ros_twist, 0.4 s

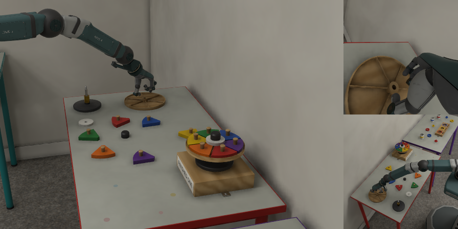R 709 408 36, 0 0 -100, 86 52 0, 31, tips 16 15 107, 16 79 108, 6 44 74. Base. Camera 470 -1396 761, 18 89 -41, 98 -19 0

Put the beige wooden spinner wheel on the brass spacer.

twist: {linear: {x: 0.001, y: -0.001, z: -0.011}, angular: {x: -0.01, y: 0.00, z: 0.00}}
gripper: {position: 0.024}
thumb: {thumb_x: 0.002, thumb_y: 0.011, thumb_z: -0.001}
index: {index_x: 0.003, index_y: -0.013, index_z: 0.000}
middle: {middle_x: 0.000, middle_y: 0.000, middle_z: 0.000}
cmd_vel: {linear: {x: 0.000, y: 0.000}, angular: {z: 0.000}}
